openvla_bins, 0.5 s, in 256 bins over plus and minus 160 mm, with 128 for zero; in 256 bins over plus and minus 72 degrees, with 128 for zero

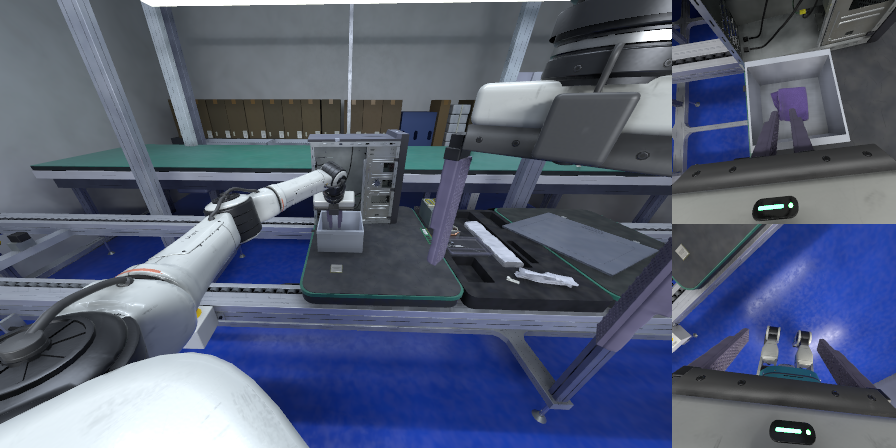R 166 57 217, 0 88 48, 68 35 -64, 128. L -3 -1 847, 2 53 85, 100 1 -3, 20. Camera 502, 0 -88 -48

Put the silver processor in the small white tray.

128 128 128 128 128 128 255 142 108 102 125 128 128 140
